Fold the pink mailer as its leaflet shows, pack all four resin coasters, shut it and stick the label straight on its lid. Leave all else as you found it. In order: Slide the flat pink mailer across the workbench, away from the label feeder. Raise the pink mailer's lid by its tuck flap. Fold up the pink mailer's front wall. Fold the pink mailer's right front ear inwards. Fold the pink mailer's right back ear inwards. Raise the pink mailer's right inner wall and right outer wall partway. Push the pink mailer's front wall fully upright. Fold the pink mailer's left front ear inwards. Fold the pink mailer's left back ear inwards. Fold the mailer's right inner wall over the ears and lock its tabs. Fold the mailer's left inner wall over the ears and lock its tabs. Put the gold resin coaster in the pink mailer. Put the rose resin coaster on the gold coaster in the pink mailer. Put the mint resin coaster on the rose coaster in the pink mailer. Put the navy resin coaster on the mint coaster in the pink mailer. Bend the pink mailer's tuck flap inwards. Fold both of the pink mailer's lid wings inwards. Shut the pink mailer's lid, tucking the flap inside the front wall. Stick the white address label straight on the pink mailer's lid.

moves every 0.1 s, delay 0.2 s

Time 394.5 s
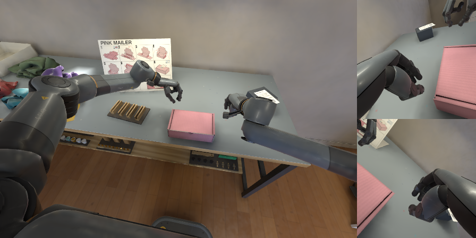C551 R558619360501596526499474596018t518531622i525568624m506566624r487540565e620571257 L496629386525594476410513457011t517467624i525439625m506439625r487460566e422560317 E510550

R559507509513492500500t500499500 L495487481513519510500
R558508509513491500500 L496491486509514507500
R558509509513491499500 L498495492505508504500
R559509509512492499500
R561509509512493499500 L500500500
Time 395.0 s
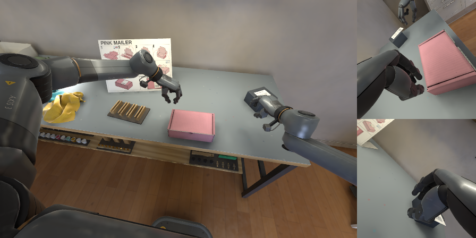C551 R591623366496588548484452586030t517524623i526570625m506570625r487540567e624573240 L492622377501600499400501496011t517467624i525439625m506439625r487460566e415547315 E510550

R560509510512493499500
R552512515508495500500
R542513524
R522513527
R502512525
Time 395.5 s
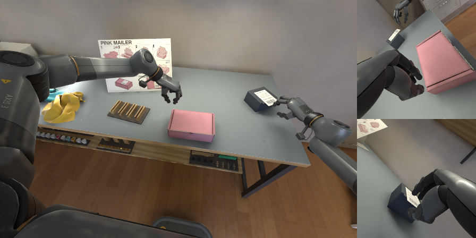C551 R622628373490576564473436572030t517524623i526570625m506570625r487540567e616589242 L492621376500600500400500499011t517467624i525439625m506439625r487460566e415546315 E510550

R495508516
hold
hold
hold
hold
